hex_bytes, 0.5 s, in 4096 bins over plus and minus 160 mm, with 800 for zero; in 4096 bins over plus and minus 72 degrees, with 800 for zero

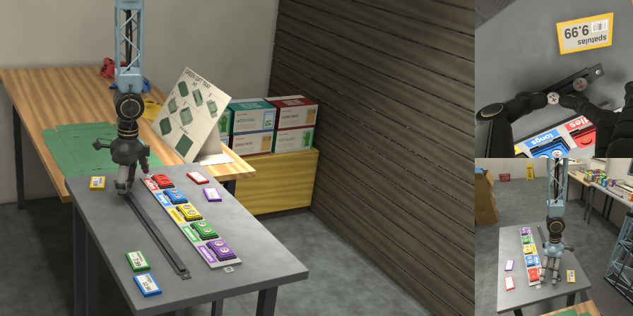R -255 828 1619, 0 100 3, 8 -3 100, 17, tips 0 -22 158, 30 122 159, 0 18 160, -30 122 159. Camera 846, 4 39 92, 100 -10 0

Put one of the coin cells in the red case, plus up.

562A047017FE7F590CFD380080C8008007A88418008008008007A3842
